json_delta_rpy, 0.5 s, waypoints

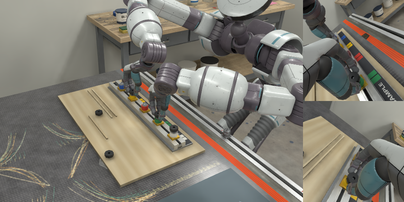R 691 -92 90, 1 -3 -100, 8 -100 3, 23, tips 21 36 153, 34 79 154, 9 79 154. L 693 125 90, 1 -4 -100, 19 98 -4, 24, tips 22 -35 153, 34 -79 154, 9 -80 155. Base. Camera 1296 1041 806, -45 -73 -52, -85 52 1

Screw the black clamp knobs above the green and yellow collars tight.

{"right": {"position": {"x": 1.6, "y": -1.1, "z": 0.2}, "rotation": {"roll": -0.3, "pitch": 0.1, "yaw": 11.6}, "grip": 0.22, "thumb": {"thumb_x": 0.0, "thumb_y": -1.2, "thumb_z": 0.0}, "index": {"index_x": 0.0, "index_y": 1.0, "index_z": -0.1}, "middle": {"middle_x": 0.0, "middle_y": 1.1, "middle_z": 0.0}}, "left": {"position": {"x": 0.6, "y": 0.6, "z": 0.7}, "rotation": {"roll": 0.3, "pitch": 0.7, "yaw": 11.7}, "grip": 0.23, "thumb": {"thumb_x": 0.3, "thumb_y": 2.2, "thumb_z": -0.5}, "index": {"index_x": -0.1, "index_y": -1.1, "index_z": 0.0}, "middle": {"middle_x": 0.1, "middle_y": -2.2, "middle_z": -0.2}}, "base": {"forward": -0.1, "left": 0.0, "turn_left": 0.0}}
